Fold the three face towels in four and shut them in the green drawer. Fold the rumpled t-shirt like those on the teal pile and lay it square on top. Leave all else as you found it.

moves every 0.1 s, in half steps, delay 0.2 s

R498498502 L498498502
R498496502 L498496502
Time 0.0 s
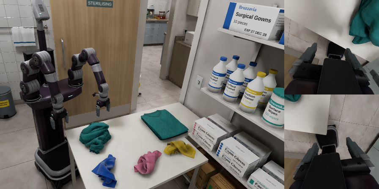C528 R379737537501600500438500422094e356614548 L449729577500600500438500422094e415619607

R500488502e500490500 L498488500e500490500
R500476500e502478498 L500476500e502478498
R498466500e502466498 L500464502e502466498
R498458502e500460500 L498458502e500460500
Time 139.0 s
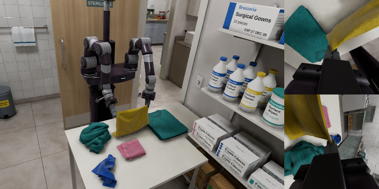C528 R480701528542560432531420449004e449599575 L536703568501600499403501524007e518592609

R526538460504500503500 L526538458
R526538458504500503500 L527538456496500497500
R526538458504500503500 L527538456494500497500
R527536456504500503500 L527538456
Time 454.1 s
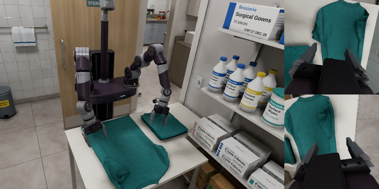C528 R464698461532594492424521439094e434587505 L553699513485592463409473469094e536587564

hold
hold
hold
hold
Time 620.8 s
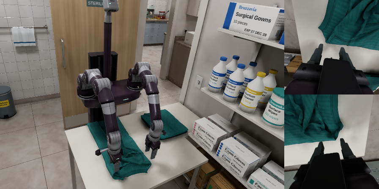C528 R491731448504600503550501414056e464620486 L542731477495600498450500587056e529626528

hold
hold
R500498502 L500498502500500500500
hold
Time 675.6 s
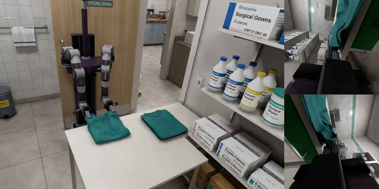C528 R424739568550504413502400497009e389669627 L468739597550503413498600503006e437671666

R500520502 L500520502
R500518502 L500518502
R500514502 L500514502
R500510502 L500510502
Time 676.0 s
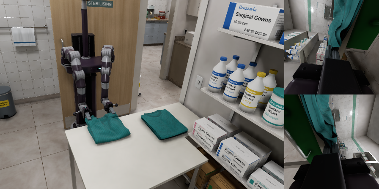C528 R424744568550504413502400497009e388675628 L468744597550503413498600503006e437677667

hold
hold
hold
hold
hold
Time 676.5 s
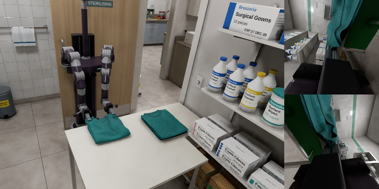C528 R424746568550504413502400497009e388676628 L468746597550504413498600503006e437678667

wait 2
R500486500502500500500 L502486500504500501500
R500474498504500501500 L503474496506500501500
R501462496506500503500 L505462495506500503500
R501450494507500505500 L505452495507500505500
R501446494509500506500 L507448493509500506500
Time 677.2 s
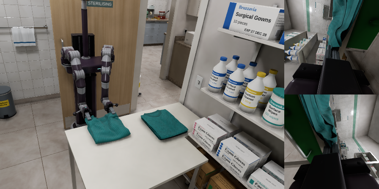C528 R424741567550507414503400494009e389670626 L469741596550507413497600506006e438671665

R501446492507500503500 L508446491509500504500
R504446491507500503500 L508444491507500503500
R504444491507502503500 L510444490507500503500
R507440487506502503500 L510442488506500503500
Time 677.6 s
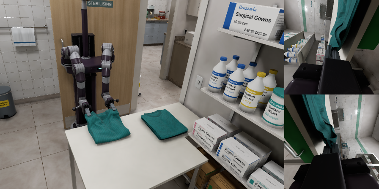C528 R425731566550513414506401488009e389658624 L470731594549514414494599512006e439659664

R511440486504500503500 L511440484504498503500
R514436482504500503500 L514436480506498503500
R514436478504500503500 L516436479506500503500
R517436475504500503500 L517436477504500503500
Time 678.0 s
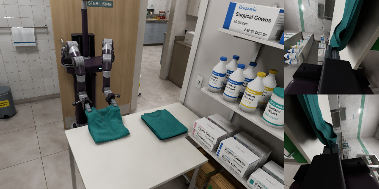C528 R427717562549519415509402484008e390639624 L473717590549519415491598517006e441641663

R519434473506500503500e497466504 L517434475504500503500e508448514
R519436475 L517436475504500503500
R517436477506500503500 L517438477504500503500
R517440477 L519440477504500503500
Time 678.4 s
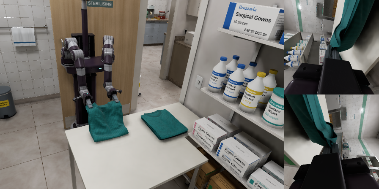C528 R431703556548522415511402481008e388626625 L477703584548523415489597520006e443629665

R519444477504500501500 L519444477504500501500
R521446477 L519444475
R521446475502500500500 L521444475502500500500
R521446475502500502500 L521448477
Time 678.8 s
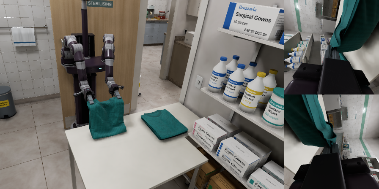C528 R434693551548525416512403478008e387618626 L480693580548525416488597522006e444622667

R521446475 L521446477502500502500
R522448478 L522450478
R522450480502500500500 L524452480502500500500
R522452482 L522452482502500500500
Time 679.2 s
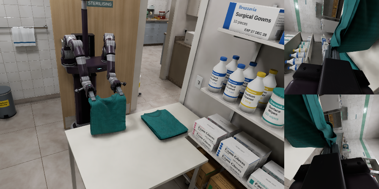C528 R439682546548526416513403477008e387612628 L485682574548527416487596523006e446615668

R521456484 L522452482
R521458486 L523458486
R523460488 L522462490
R526462491 L524462490
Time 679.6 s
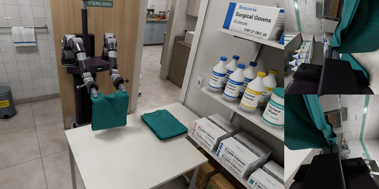C528 R444672541548527416513404476008e387607629 L490672569548527417487596524006e448611668

R528462493 L526462493
R527464495 L527462495
R525466495 L525464495
R519470495 L521472496
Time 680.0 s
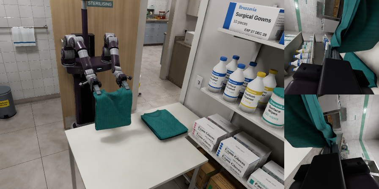C528 R450664539548527417513404476008e388605630 L496664567548528417487596524006e450608669

R513478498 L514480499
hold
R500494502
hold
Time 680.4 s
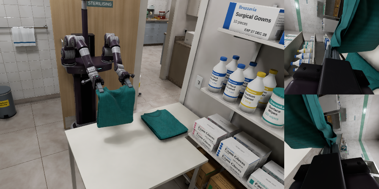C528 R454659537548527417513404476008e390604630 L500659566548528417487596524006e452606670

hold
hold
hold
hold
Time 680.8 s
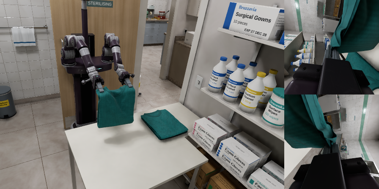C528 R454659537548527417513404476008e390604630 L500659566548527417487596524006e452606670

R498498502
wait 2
B501503500
B504509500
B508518500
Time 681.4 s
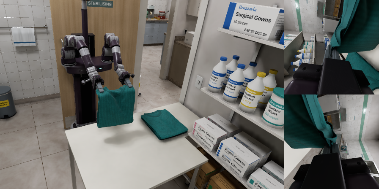C528 R454659537548527417513404476008e390604630 L500659566548527417487596524006e452606670

B512527500
B515535500
B518542500
B521548501
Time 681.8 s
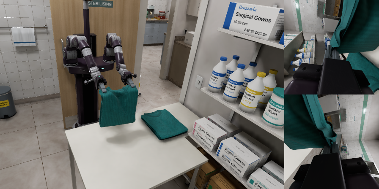C528 R463659538548527417513404476008e402604631 L509659566548527417487596524006e465607671

B523553501
B525557500
B526560500
B527562501
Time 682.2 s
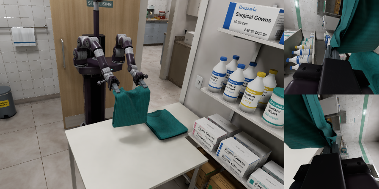C528 R488659541548527417513404476008e427604634 L534659569548527417487596524006e489606674

B528563501
B528563500
L500498502 B526561500
B525558500
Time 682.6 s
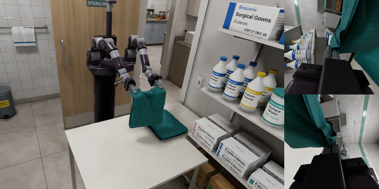C528 R518659545548527417513404476008e457604638 L564659573548527417487596524006e519606677

B524553500
B521548501
L494496501502500500500 B518542501
B515535500
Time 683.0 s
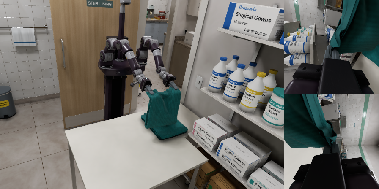C528 R545659548548527417513404476008e483604641 L591659576548527417486596524006e545606680

B512528500
B509519500
B505510500
hold
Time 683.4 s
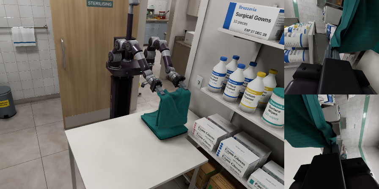C528 R561659550548527417513404476008e496604642 L607659578548528417486596525006e558606682

hold
hold
hold
hold
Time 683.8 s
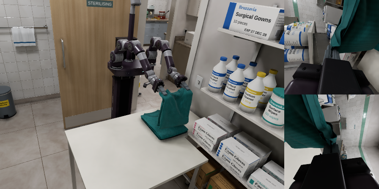C528 R561659550548527417513404476008e497604642 L607659578548528417486596525006e559606682

hold
L500498502
hold
hold
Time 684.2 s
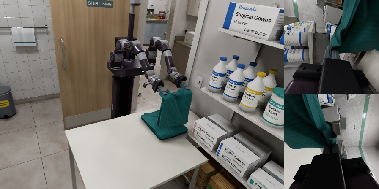C528 R562659550548527417513404476008e497604642 L608659578548528417486596525006e559606682

hold
hold
hold
hold
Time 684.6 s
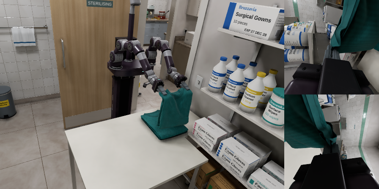C528 R562659550548527417513404476008e497604642 L608659578548528417486596525006e559606682

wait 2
R502502500 L502502500
R506506499 L506506499
R509510496 L511510496
R511512494 L511514494
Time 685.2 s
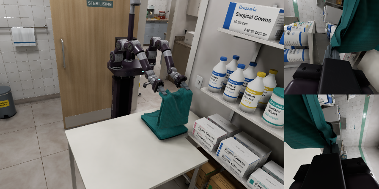C528 R562659550548527417513404476008e497604642 L608659578548528417486596525006e559606682

R511514494 L513514494
R511512496 L513514496
R513512496 L511512496
R513514496 L511514496
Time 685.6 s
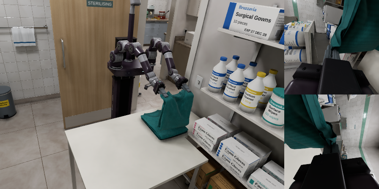C528 R565663548548527417513404476008e500609640 L611663576548528417486596525006e562611679

R511512494 L513514494
R511514494 L513514494
R513514494 L513512494498500500500
R511512494 L511512496
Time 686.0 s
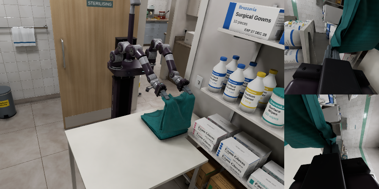C528 R568666546548527417513404476008e502612639 L614666574548528417486596525006e563614678

R509510498 L509510498
R504504499 L506506499
R502500500
hold
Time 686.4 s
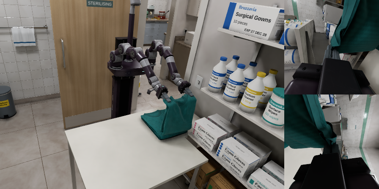C528 R571669544548527417513404476008e504617637 L617670573548528417486596524006e565618676

hold
L498498502
hold
hold
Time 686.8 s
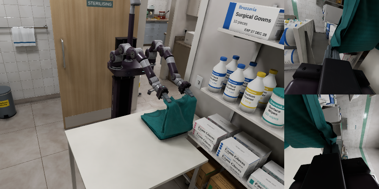C528 R571670544548527417513404476008e504617637 L617670573548527417486596524006e565618676

hold
hold
hold
hold
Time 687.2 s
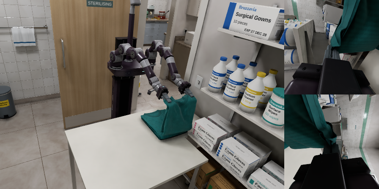C528 R571670544548527417513404476008e504617637 L617670572548527417486596524006e565618676

hold
hold
R497502504 L497504504
R495510505502502502500 L497510506
R495516507 L497516507500502500500
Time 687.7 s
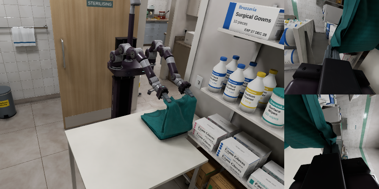C528 R571670544548527417513404476008e504617637 L617670572548527417486596524006e565619676

R495520507 L494520509
R494524509 L494524511
R492524513 L492524511
R489526516 L491524515
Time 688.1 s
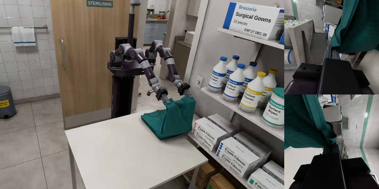C528 R570674545547528416514404476008e504618637 L616674574547527416487596524006e565620676

R488526520 L488524520
R486524522 L487524524
R485524524 L485526526
R485526528 L485526526
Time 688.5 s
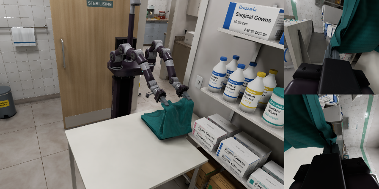C528 R568681549547528416514404476008e505620638 L614681577547527416487596524006e565622677

R482526529 L485526528
R482526531 L482526531
R482524533 L482526533
R482526533 L482524533
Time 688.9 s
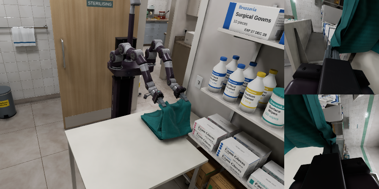C528 R565687555547528416514404476008e504621639 L611687583547527416487596524006e564623678

R482526531 L482526533
R482526529 L482526531
R482526529 L482526529
R482526531 L482526529
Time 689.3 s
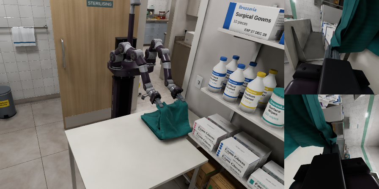C528 R561693562547528416514404476008e505622641 L607693590547527416487596524006e563624679

R482524531 L482526531
R482524531 L482524531
R482526531 L482526531
R482526529 L482526529
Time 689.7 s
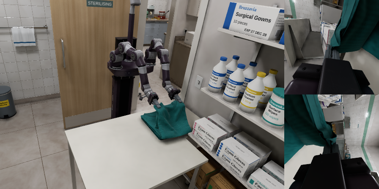C528 R557699568547528416514404476008e505623642 L603699596547527416487596524006e562625680

R482526529 L483526527
R482526529 L482528529
R483528527 L484526530
R483530527 L484528530
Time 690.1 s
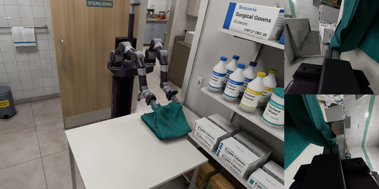C528 R554704574547528416514404476008e505625643 L600705602547527416487596524006e561627681

R485530528 L485530528
R485530528 L485530528
R485530528 L485530526
R485528528 L485530526
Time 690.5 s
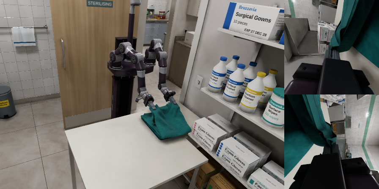C528 R551711579547528416514404476008e506630644 L597711608547527416487596524006e560631681

R485528526 L485530528
R486522520 L488520520
R491516515 L491514515
R494508509 L494508509
